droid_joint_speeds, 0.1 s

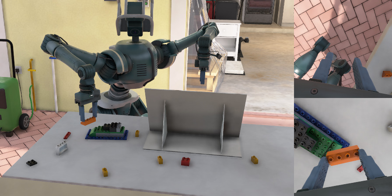R joints 48 132 -59 124 -69 74 -2, 202 -506 109, 0 0 -100, -2 -100 0, 60. L joints 125 39 -108 113 -63 85 -75, 388 139 173, 0 0 -100, 61 -80 0, 40. Torso joints 224. Base. Camera 1402 -1508 737, -61 72 -33, 76 65 1

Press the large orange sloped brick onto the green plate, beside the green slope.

[0.20, -0.08, 0.02, 0.17, -0.09, 0.15, -0.27, 0.55, 0.01, 0.00, 0.01, 0.00, 0.01, 0.01, 0.00, 0.64, -0.005, 0.000, 0.000, 0.00]
